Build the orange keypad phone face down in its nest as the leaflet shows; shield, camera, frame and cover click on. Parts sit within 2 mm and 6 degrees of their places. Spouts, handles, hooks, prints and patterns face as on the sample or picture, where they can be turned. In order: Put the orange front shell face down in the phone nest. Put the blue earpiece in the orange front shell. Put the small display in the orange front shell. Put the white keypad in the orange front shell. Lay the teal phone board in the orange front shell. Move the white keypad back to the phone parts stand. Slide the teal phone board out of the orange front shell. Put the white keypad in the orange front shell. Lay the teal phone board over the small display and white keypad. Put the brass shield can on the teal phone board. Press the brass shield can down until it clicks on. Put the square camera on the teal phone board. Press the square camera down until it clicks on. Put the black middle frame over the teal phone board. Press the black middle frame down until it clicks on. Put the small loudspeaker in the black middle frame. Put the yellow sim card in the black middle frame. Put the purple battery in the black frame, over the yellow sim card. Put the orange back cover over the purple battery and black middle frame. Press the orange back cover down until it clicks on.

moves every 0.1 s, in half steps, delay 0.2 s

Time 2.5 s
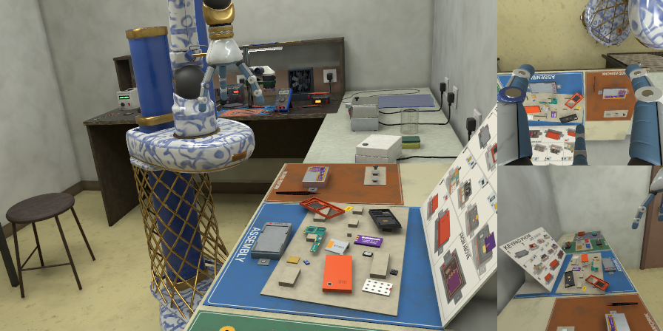C519 R485550518499600501575500567142t500418647i571541647m429541647e455463589

hold
B502498500
B506491500
B513482500
B519474500
B525467500
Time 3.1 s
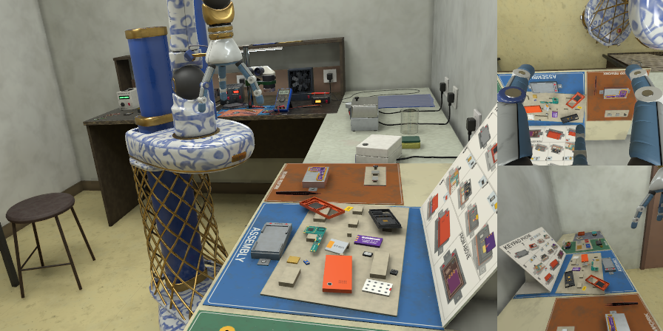C519 R484550512499600501575500567142t500418647i571541647m429541647e454463585

B530460500
B534454500
B537450500
B539448499
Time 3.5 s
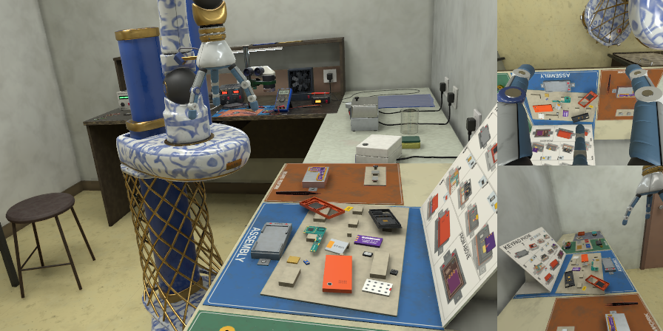C519 R480550493499600501575500567142t500418647i571541647m429541647e450463564

B539447499
B539448500
B538449500
B536452500
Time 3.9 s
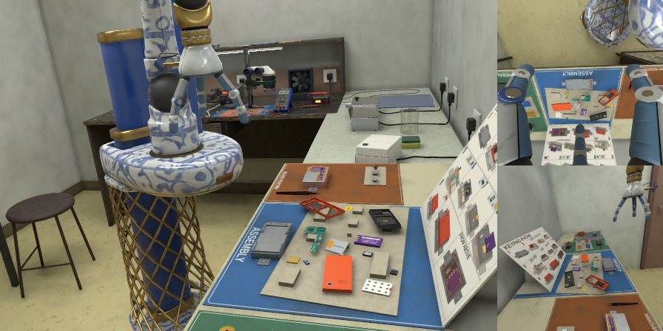C519 R474550464500600501575500567142t500418647i571541647m429541647e444463536

B532457500
B527463500
B522470500
B517477500
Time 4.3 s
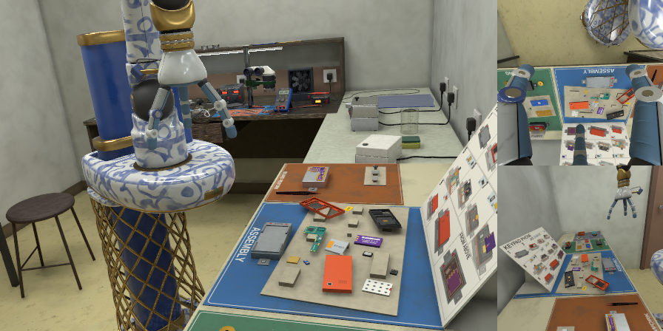C519 R469550439500600501575500567142t500418647i571541647m429541647e439463513

B511486500
B504494500
hold
hold
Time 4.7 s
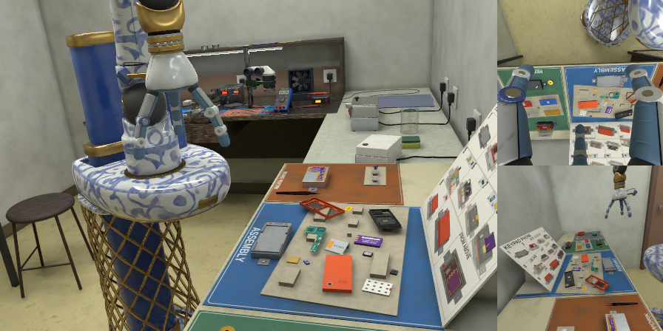C519 R468550432500600501575500567142t500418647i571541647m429541647e437463504

hold
hold
hold
hold
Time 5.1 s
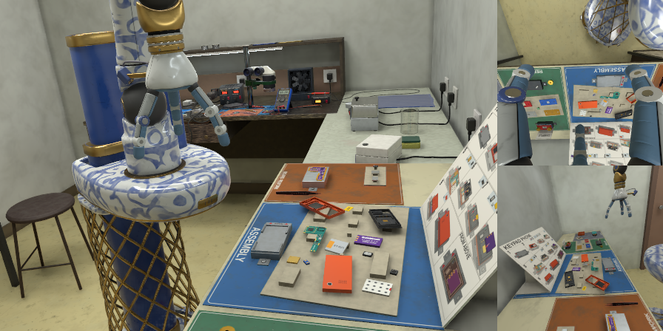C519 R468550433499600501575500567142t500418647i571541647m429541647e437463504

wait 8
R505504504500498500500t500503500i498499500m502499500
R511512509500494500500t500508500i493496500m507496500
R523520517500488500500t500512500i490494500m510494500
R534528522500482500500t500511500i491495500m509495500
R539534529500478500500t500508500i491495500m509495500
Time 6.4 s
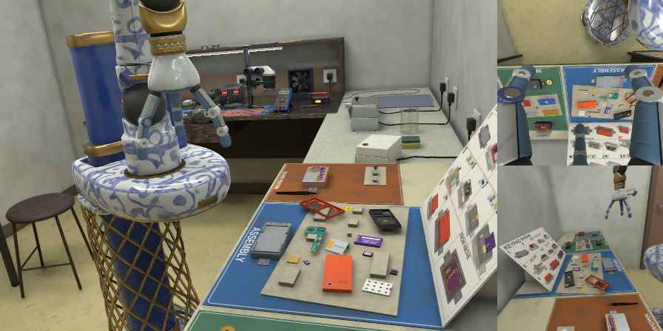C519 R469552434499600501572500569137t500424647i566538647m434538647e438463504

R543534531500476500500t500506500i491495500m509495500
R543534531500476500500t500505500i491495500m509495500
R543534531501476498500t500505500i491495500m509495500
R542536533501476498500t500506500i491495500m509495500
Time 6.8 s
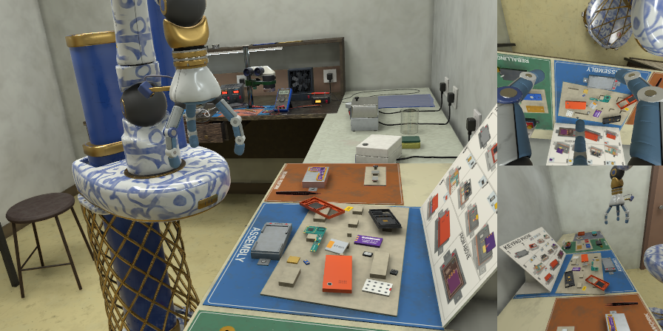C519 R479560441499600501558500581109t500436647i553531647m447531647e440463503

R542534533498478499500t500507500i491495500m509495500
R543534531498478499500t500508500i490494500m510494500
R543534531500476500500t500508500i490494497m510494497
R543534531501476498500t500508500i490494493m510494493
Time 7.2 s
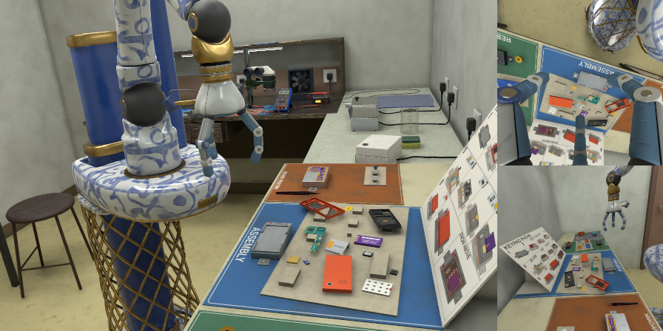C519 R488567447499600500545500589091t500442647i544526647m456526647e443463501

R542534533501476498500t500508500i496497497m504497497
R542534533500476500500t500509498i496498494m504498494
R545536532500476500500t500511493
R545536532501476498500t500504499i496498498m504498498
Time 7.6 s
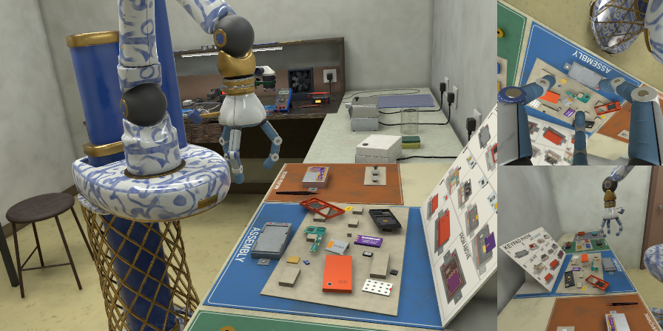C519 R497575455499600500527500596069t500452647i534520642m466520642e448465498

R542534533501478498500t500511499i487492494m513492494
R542534533498478499500t500502497i500500499m500500499
R543534531498476499500t500505498i496498499m503498499
R543534531501476498500t500509496i492496497m508496497
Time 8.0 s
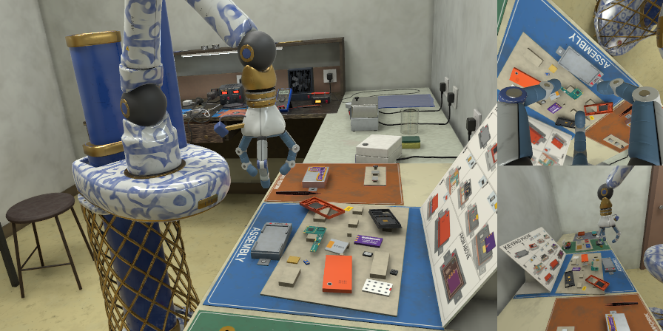C519 R507583462499600500510500599049t500463644i526515637m474515637e455467494

R543534531501476498500t500499497i505503501m496503501
R543534531500476500500
R544534533500476500500
R544534533501476498500i504502501
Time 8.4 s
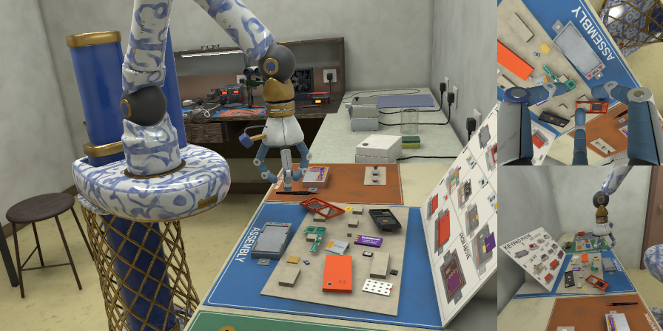C519 R516590468499600500492500600045t500467639i525515637m475515637e463471490

R542534533499478497500
R543534531498478499500
R543534531500476500500
R543534531501476498500
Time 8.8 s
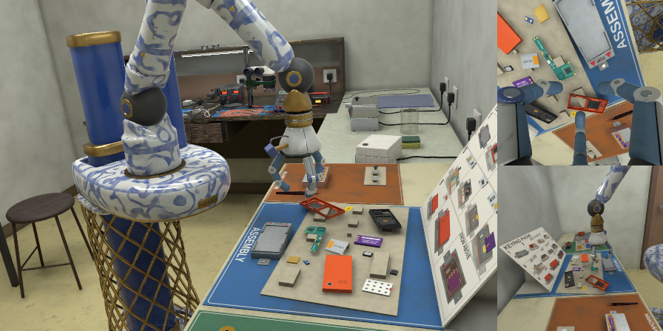C519 R526598476499600500474500597058t500463638i532518638m469519638e473477488

R542534533501478498500
R539534531500478500500
R537532526498480499500
R527522519499486497500
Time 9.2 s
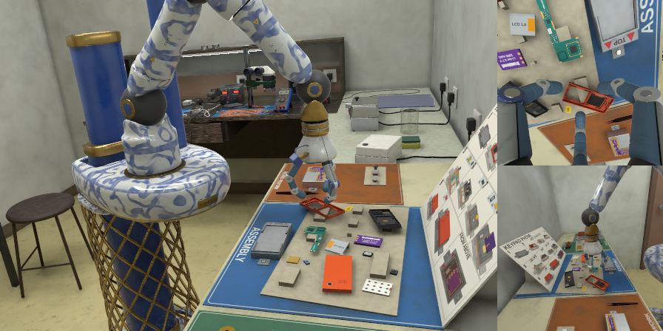C519 R536607484499600500455499589058t500463638i532518638m469519638e482484487

R515514511501492498500
R506506505500496500500
hold
hold
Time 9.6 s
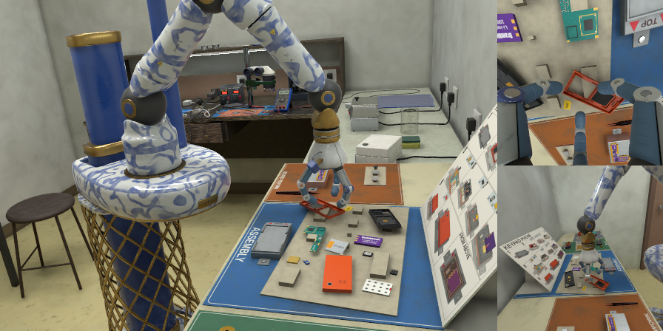C519 R540611486499600500449500586058t500463638i532518638m469519638e486487487

hold
hold
hold
R497500501
R495502502502500501500
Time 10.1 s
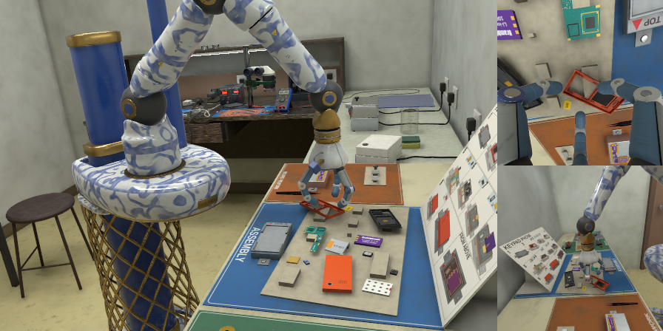C519 R541611486499600500449500586058t500463638i532518638m469519638e486487487

R494502504
R495504502
R497508503
R497514501
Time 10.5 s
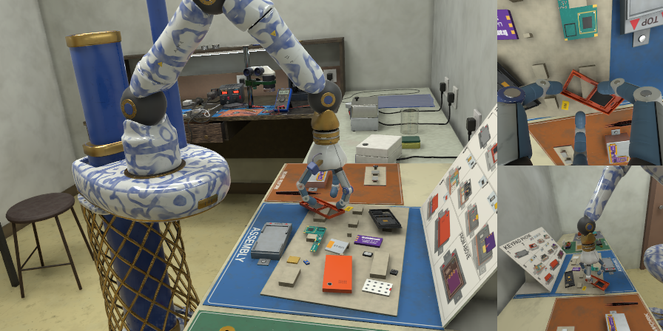C519 R539612487499600500449499586058t500463638i532518638m469519638e486487487

R500516500
R501516498501498498500
R500514500
R498510499500500500500
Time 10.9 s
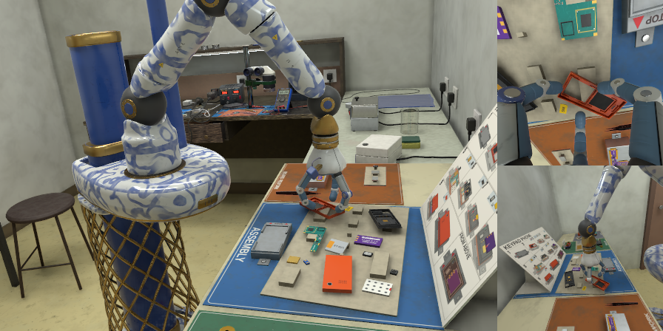C519 R539615487500600501448499585058t500463638i532518638m469519638e487489487

R500506500
hold
hold
R500500500
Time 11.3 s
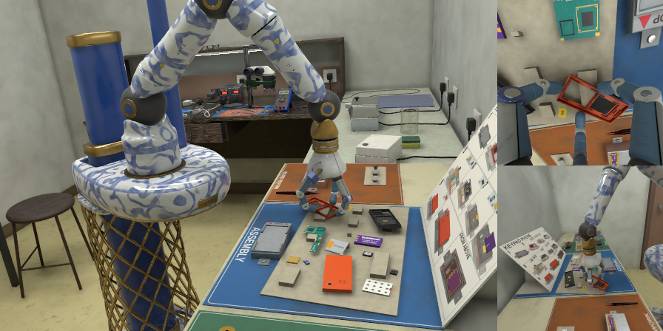C519 R539616487499600501448499586058t500463638i532518638m468519638e488489486

Rm499500500
Rt500503498i498499497m502498497
Rt500504497i499499500m501499500
Ri498499500m502499500
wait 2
R500498500
hold
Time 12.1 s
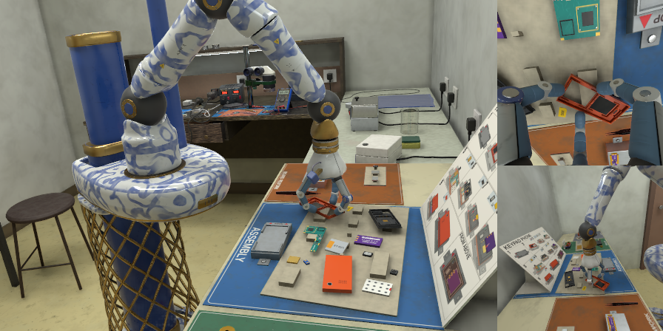C519 R539616487499600501448499586053t500467635i531518638m469518638e488489486

hold
hold
R500498500
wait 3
R500496500
R500492500
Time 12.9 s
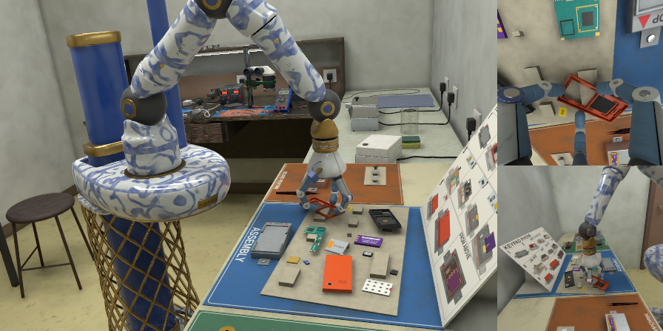C519 R539616487499600501448499586053t500467635i530517638m470517638e488489486

R498488499
R498484499
R500486500
R500492500
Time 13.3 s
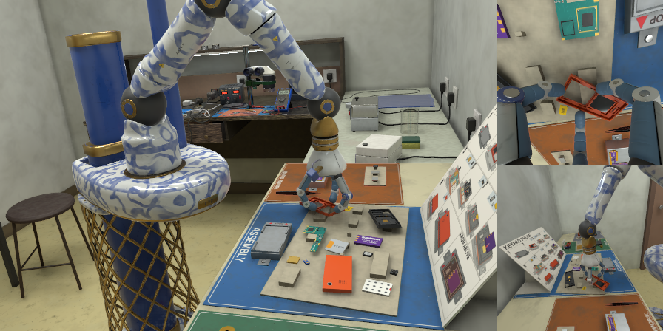C519 R539613487500600501448499586053t500467635i530517638m470517638e487488487

hold
hold
hold
R491490491500506500500i500500498m500500498
